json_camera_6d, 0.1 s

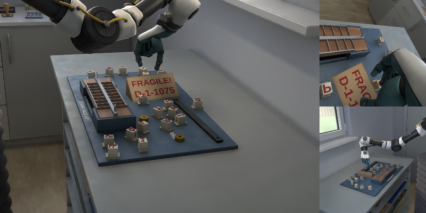R -35 -132 1330, -5 91 41, -87 -24 43, 28, tips 15 17 124, 15 76 125, 6 43 74, -10 40 66, -21 39 60. Base. Camera 548, 5 -91 -41
{"arm": {"position": [-0.035, -0.132, 1.330], "rotation": [-0.493, 0.334, -0.803, -0.869, -0.242, 0.432], "gripper": 0.028, "thumb": [0.015, 0.017, 0.124], "index": [0.015, 0.076, 0.125], "middle": [0.006, 0.043, 0.074], "ring": [-0.010, 0.040, 0.066], "little": [-0.021, 0.039, 0.060]}, "base": [0.000, 0.000, 0.000]}

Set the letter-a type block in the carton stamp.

{"arm": {"position": [-0.006, -0.104, 1.286], "rotation": [-0.478, 0.338, -0.811, -0.877, -0.237, 0.418], "gripper": 0.027, "thumb": [0.015, 0.017, 0.124], "index": [0.015, 0.076, 0.125], "middle": [0.006, 0.044, 0.074], "ring": [-0.010, 0.041, 0.066], "little": [-0.021, 0.039, 0.060]}, "base": [0.000, 0.000, 0.001]}
